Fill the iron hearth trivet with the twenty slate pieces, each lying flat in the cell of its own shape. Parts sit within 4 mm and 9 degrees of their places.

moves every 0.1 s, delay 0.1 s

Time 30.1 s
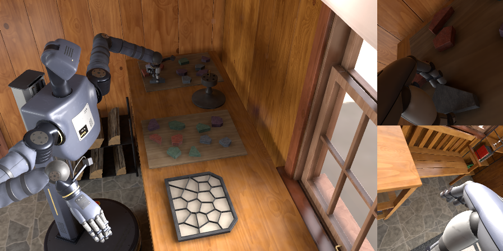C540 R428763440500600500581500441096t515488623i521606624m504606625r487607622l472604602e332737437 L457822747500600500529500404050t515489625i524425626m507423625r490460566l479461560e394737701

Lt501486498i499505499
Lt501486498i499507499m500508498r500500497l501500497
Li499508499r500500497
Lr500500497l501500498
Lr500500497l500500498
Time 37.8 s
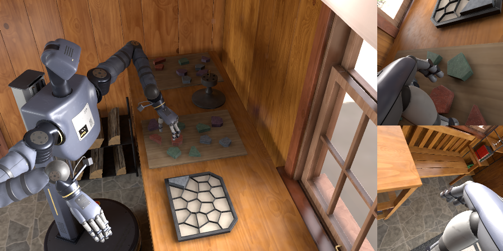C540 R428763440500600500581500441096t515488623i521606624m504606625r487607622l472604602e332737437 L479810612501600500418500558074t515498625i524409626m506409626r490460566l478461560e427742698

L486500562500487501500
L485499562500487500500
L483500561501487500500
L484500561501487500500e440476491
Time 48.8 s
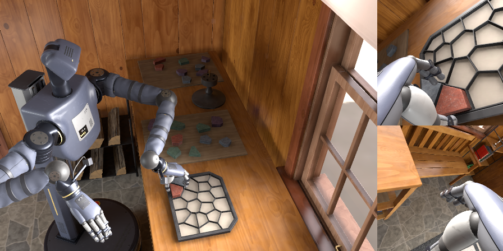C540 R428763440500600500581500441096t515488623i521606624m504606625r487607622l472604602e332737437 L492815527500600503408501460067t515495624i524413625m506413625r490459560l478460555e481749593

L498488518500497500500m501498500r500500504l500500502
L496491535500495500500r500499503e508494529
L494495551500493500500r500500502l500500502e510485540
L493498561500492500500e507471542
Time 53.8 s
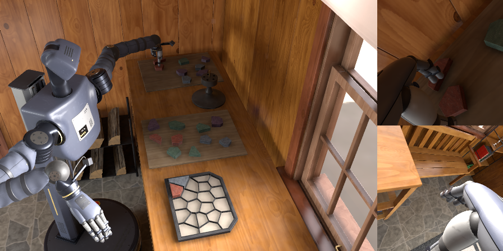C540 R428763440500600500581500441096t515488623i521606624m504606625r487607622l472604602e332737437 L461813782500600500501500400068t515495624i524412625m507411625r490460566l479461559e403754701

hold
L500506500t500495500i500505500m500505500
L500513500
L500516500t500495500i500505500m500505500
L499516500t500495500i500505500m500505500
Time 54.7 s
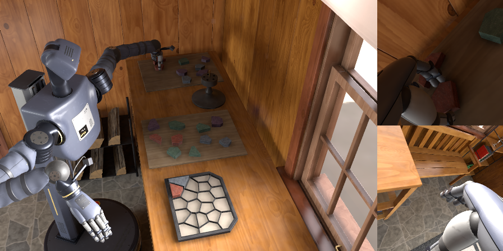C540 R428763440500600500581500441096t515488623i521606624m504606625r487607622l472604602e332737437 L461821782500600500500500400050t515486624i524422625m507422626r490460566l479461559e405756700

Lt500501500m500505500
Lt501500500i500501500m500501500
Lt500494500i500504500m500502499r500500499
Lt500488499i499506500m500504499r500500497l500500498
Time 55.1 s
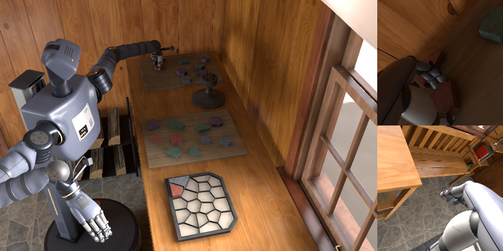C540 R428763440500600500581500441096t515488623i521606624m504606625r487607622l472604602e332737437 L461821782500600500500500400048t515486624i524423626m507425626r490460566l479461559e405756700

L500499500t500485498i499507499m500506498l501500497
L500491500r500500497
L501482499t501486498i499508499m500507498r500500497l501499497
L502478492500503500500
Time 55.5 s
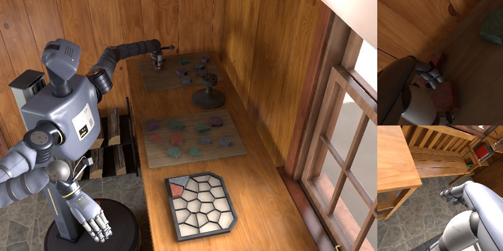C540 R428763440500600500581500441096t515488623i521606624m504606625r487607622l472604602e332737437 L461818782500600500500500400045t515484624i524423626m507425625r491460562l479461556e404755701

L504478482500506500500r500500497l500500498e480500500
L507485466500511500500r500500497l500500498
L511493451500516500500
L513497442500519500500r499499498l500499498
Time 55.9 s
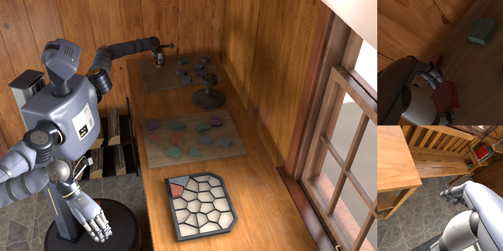C540 R428763440500600500581500441096t515488623i521606624m504606625r487607622l472604602e332737437 L464812768500600501484501401045t515484624i524423626m507425625r491460559l479460553e391755700

L515498437499520500500
L515498435499521500500
L515498436499521500500r500499499l500499499e481501495
L515499436499521500500e487502496
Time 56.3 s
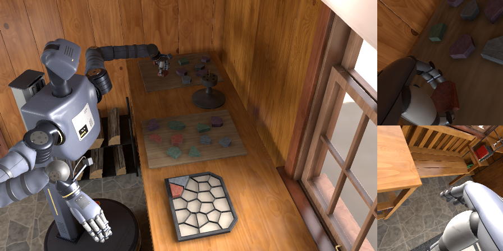C540 R428763440500600500581500441096t515488623i521606624m504606625r487607622l472604602e332737437 L470810741500600501455501411045t515484624i524423626m507425625r490459557l479459552e380755698

L515500436499521500500e490501497
L515500436499521500500t502486498r500499499e494501498
L515499436499521500500
L515499435499521500500
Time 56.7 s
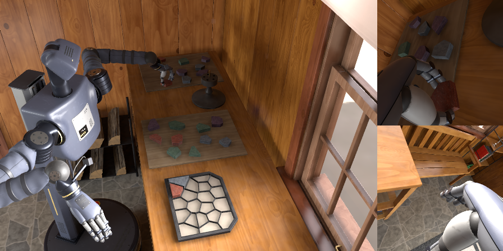C540 R428763440500600500581500441096t515488623i521606624m504606625r487607622l472604602e332737437 L476810713500600501430501429045t515484624i524423626m507426625r490458556l478459551e377755697

L515500435499521500500e509498503
L515500436499521500500e513499504
L515500437499521500500e519498505
L515500437499521501500e526498506
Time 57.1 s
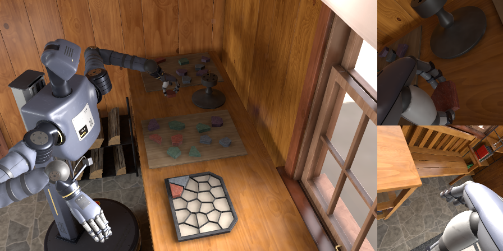C540 R428763440500600500581500441096t515488623i521606624m504606625r487607622l472604602e332737437 L482810685500600501411501454045t515484624i524423626m507426625r490458556l478459551e383754698

L515499436499521500500e531497506
L515499436499521500500e536495506
L514500437499520500500e542495504
L514500437500520500500e548494502
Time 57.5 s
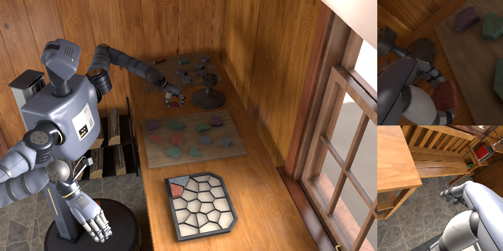C540 R428763440500600500581500441096t515488623i521606624m504606625r487607622l472604602e332737437 L489810657500600500401500484045t515484624i524423626m507426625r490458556l478459551e399752701

L515499437500521500500e553493499
L515499437499521500500
L515499437499520500500
L514500437500520500500
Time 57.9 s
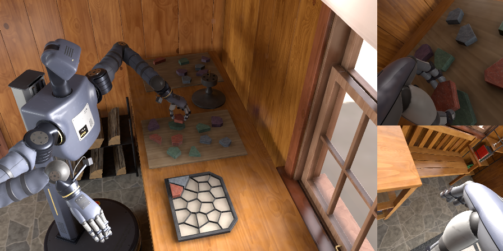C540 R428763440500600500581500441096t515488623i521606624m504606625r487607622l472604602e332737437 L494810633500600500401500511045t515484624i524423626m507426625r490458556l478459551e417749700

L514500437500520500500t500486498r500499499
L514500437499521500500
L515500437499521500500e556486466
L515500437500520499500e554486461
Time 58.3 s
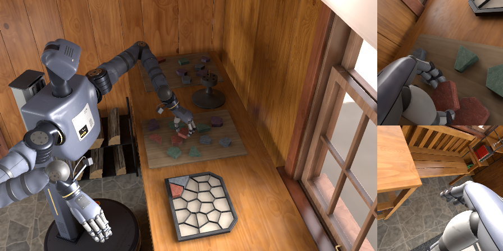C540 R428763440500600500581500441096t515488623i521606624m504606625r487607622l472604602e332737437 L500810606500600500409499541045t515484624i524423626m507426625r490457556l478459551e444743690

L515499437500520499500e549489457
L514500437499521500500e543491455
L515500437499521500500e539491451
L515500438499520500500e535492447
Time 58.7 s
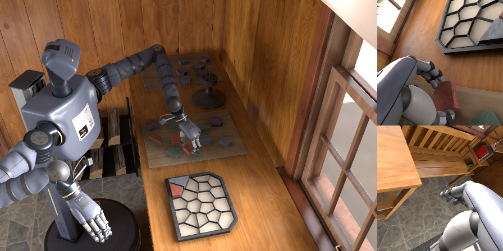C540 R428763440500600500581500441096t515488623i521606624m504606625r487607622l472604602e332737437 L507811574500600501429499570045t515484624i524423626m507426625r490457556l478459551e470737666

L515500438499520500500
L515500437500521499500
L515501437500521499500
L515501437499520499500
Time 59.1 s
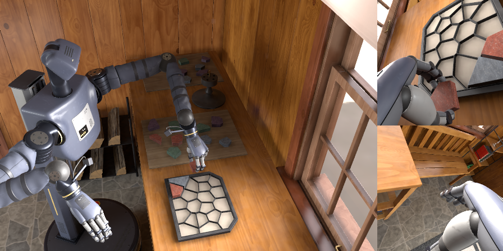C540 R428763440500600500581500441096t515488623i521606624m504606625r487607622l472604602e332737437 L513811546500600501454499589045t515484624i524423626m507426625r490457556l478459551e482736640

L516501438499520499500
L516501438499520500500
L516501439500520500500
L513502447500518499500
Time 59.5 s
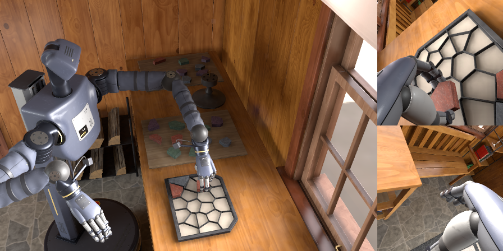C540 R428763440500600500581500441096t515488623i521606624m504606625r487607622l472604602e332737437 L520812519499600501483499599045t515484624i524423626m507426625r490457556l478459551e485747613

L510502457499514499500
L507502472499509499500
L504501484499506500500
L503500494
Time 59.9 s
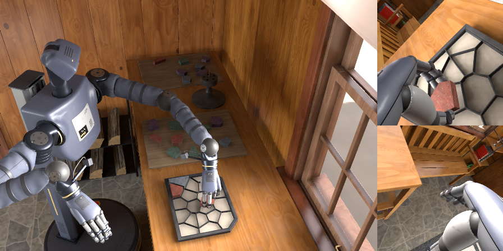C540 R428763440500600500581500441096t515488623i521606624m504606625r487607622l472604602e332737437 L523813505500600500499500600045t515484624i524423626m507426625r490457556l478459551e481754593

hold
hold
hold
hold
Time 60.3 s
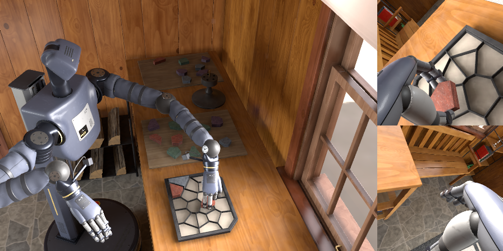C540 R428763440500600500581500441096t515488623i521606624m504606625r487607622l472604602e332737437 L523813505500600500499500600045t515484624i524423626m507426625r490457556l478459551e480754592

hold
hold
L499499501
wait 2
L500499500
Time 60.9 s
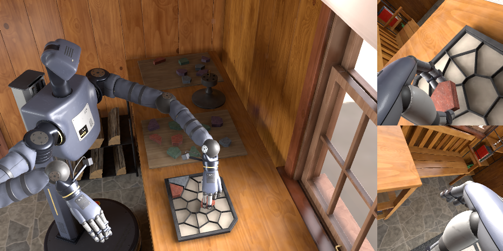C540 R428763440500600500581500441096t515488623i521606624m504606625r487607622l472604602e332737437 L523813505500600500499500600045t515484624i524423626m507426625r490457556l478459551e480754593

L500500500
L499505499e499499498
L498511499
L498513499
L499513500
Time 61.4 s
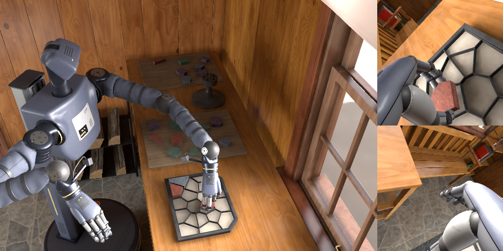C540 R428763440500600500581500441096t515488623i521606624m504606625r487607622l472604602e332737437 L522817504500600500499500600045t515484624i524423626m507426625r490457556l478459551e480756592

L500509500
L500506500
L500502500500499499500
hold
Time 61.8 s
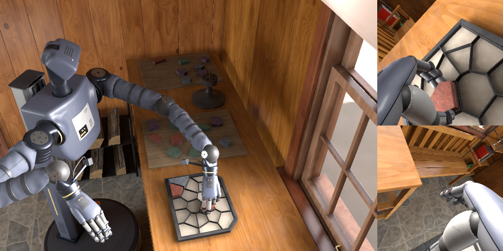C540 R428763440500600500581500441096t515488623i521606624m504606625r487607622l472604602e332737437 L522820504500600500499500600045t515484624i524423626m507426625r490457556l478459551e479757591

L500499501500500500500
hold
hold
L500500500t501489499i499506499m500505500
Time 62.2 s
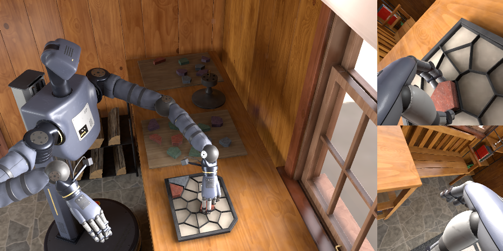C540 R428763440500600500581500441096t515488623i521606624m504606625r487607622l472604602e332737437 L522820504500600500499500600045t515484624i524423626m507426625r490457556l478459551e479757591

Lt500496500i500502500m500502500
Lt500501500i500499500m500499500
Lt500502500i500498500m500498499
L500497500t500503500i500497500m500497500
